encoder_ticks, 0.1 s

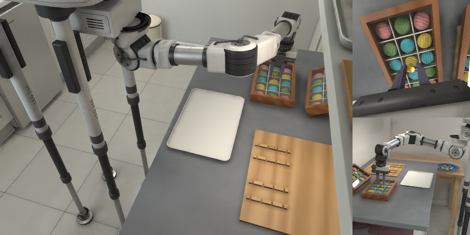R joints 12 100 -96 89 -80 84 -15, 722 296 62, 1 1 -100, 100 0 1, 27. Torso joints 636. Base. Camera 646 -758 758, -24 68 -69, 95 31 -2
2190,3188,951,3055,1141,2999,1874,27,636,0,0,2048

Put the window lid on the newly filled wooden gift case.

2190,3189,951,3055,1141,2999,1874,36,636,0,0,2048
